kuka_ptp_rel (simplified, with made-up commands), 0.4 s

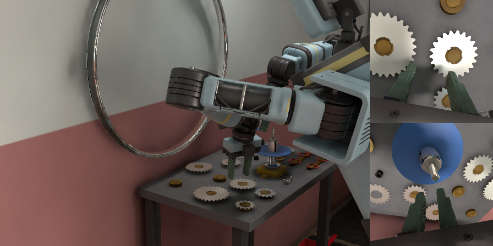R joints 137 41 -102 125 90 -69 50, 443 -108 161, 17 21 -96, -57 82 8, 18. L joints 134 32 -116 129 -104 65 -103, 410 103 68, 17 -8 -98, -38 -93 1, 46. Torso joints 343. Base. Camera -356 1330 620, 60 -76 -26, -79 -62 -1

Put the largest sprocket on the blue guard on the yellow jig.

R: PTP_REL {A1 -5.78, A2 -17.97, A3 1.03, A4 -19.55, A5 6.97, A6 -1.51, A7 -38.90}
R: GRIP(55.7)
L: PTP_REL {A1 1.03, A2 12.77, A3 -6.56, A4 -0.06, A5 3.18, A6 -2.69, A7 -27.21}
L: GRIP(55.7)
SET_torso({t1 -1.2})
